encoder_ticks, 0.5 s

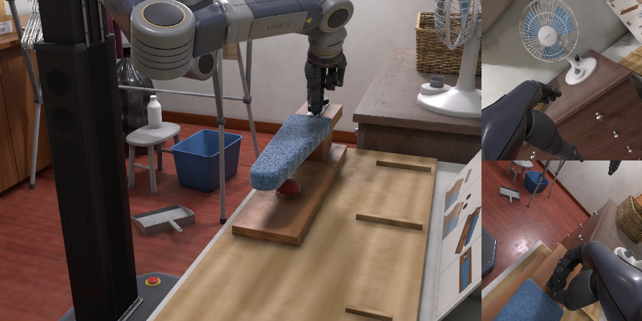R joints 29 64 -80 79 94 -73 -59, 462 -22 145, 0 -1 -100, -20 98 -1, 22, tips 14 28 125, 24 65 125, 6 65 125, -10 40 59, -21 39 54. L joints 34 3 35 137 52 -104 -40, 323 357 243, 34 0 -94, -94 0 -34, 96, tips 15 12 123, 21 -106 124, 4 -106 125, -13 -107 122, -28 -104 102. Torso joints 639. Base. Camera 704 -1077 477, -33 86 -39, 93 35 -1
2379,2781,1133,2945,3112,1213,1381,22,14,28,125,24,65,125,6,65,125,-10,40,59,-21,39,54,2436,2083,2448,3604,2640,868,1596,96,15,12,123,21,-106,124,4,-106,125,-13,-107,122,-28,-104,102,639,0,0,2048

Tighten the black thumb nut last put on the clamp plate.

2466,2618,1115,3227,2521,1259,2235,7,17,40,122,23,60,124,6,59,123,-11,42,57,-21,41,52,2435,2082,2447,3604,2639,871,1595,96,15,12,123,21,-106,124,4,-106,125,-13,-107,122,-28,-104,102,639,0,0,2048
